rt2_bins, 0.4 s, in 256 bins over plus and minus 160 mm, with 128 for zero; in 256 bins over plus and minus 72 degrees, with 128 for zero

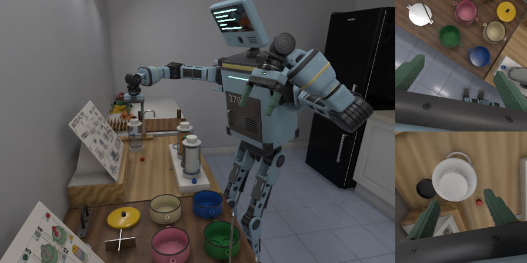R 506 -470 237, 1 0 -100, -90 43 -1, 70. L 395 391 456, 44 -1 -90, 0 -100 1, 110. Base. Camera 984 965 654, -51 -79 -33, -84 54 1

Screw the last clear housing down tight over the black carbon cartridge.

0 130 116 126 128 129 128 92 128 128 128 128 128 128 0 128 128 128
